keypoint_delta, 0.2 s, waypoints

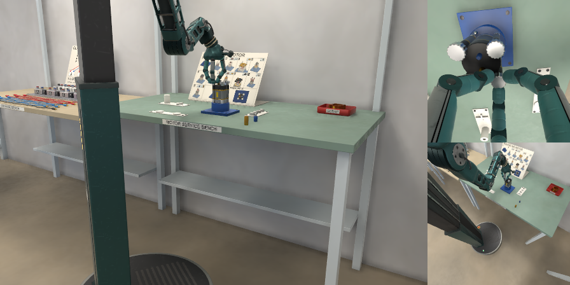R 1 165 1671, -1 100 0, -92 0 -38, 16, tips 0 -16 152, 13 8 151, -15 8 152. Base. Camera 1166, 0 26 96, 100 0 0

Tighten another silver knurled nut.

R499500501490500483516500517t500518490i481489488m522487485 B500500500
